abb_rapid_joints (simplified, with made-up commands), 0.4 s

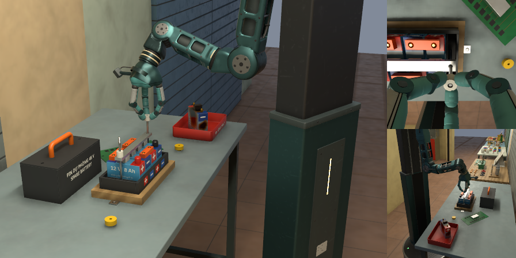R joints -22 -1 110 37 -91 119, 348 182 956, 0 0 -100, 1 -100 0, 13, tips 0 -16 152, 12 7 152, -13 8 152. Torso joints 841. Base. Camera -842 1039 1450, 71 -62 -35, -66 -75 0
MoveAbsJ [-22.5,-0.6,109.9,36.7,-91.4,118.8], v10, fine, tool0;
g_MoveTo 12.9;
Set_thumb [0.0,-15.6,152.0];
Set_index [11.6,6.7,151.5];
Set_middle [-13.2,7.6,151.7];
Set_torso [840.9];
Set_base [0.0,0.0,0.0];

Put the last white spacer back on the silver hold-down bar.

MoveAbsJ [-22.5,-0.8,108.6,36.6,-90.0,117.7], v20, fine, tool0;
g_MoveTo 0.0;
Set_thumb [0.0,-10.8,149.9];
Set_index [5.7,1.7,148.5];
Set_middle [-7.7,2.6,148.7];
Set_base [-0.1,0.0,0.0];
